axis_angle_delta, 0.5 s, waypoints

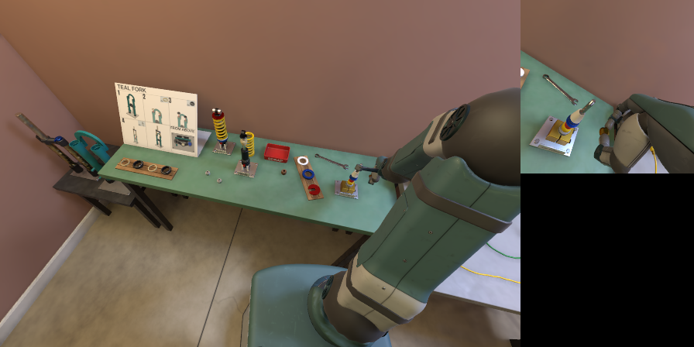R 487 -223 165, 6 -3 -100, 87 -49 7, 4, tips 18 33 107, 19 59 109, 6 45 63. Base. Camera 14 176 798, 60 3 -80, 4 -100 0

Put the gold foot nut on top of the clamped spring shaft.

position: 4.7 3.0 2.4; rotation: -0.01 0.01 1.00 5.7; gripper: 0.0; thumb: 0.0 0.4 -0.2; index: 0.1 -0.5 -0.2; middle: 0.0 0.0 0.0
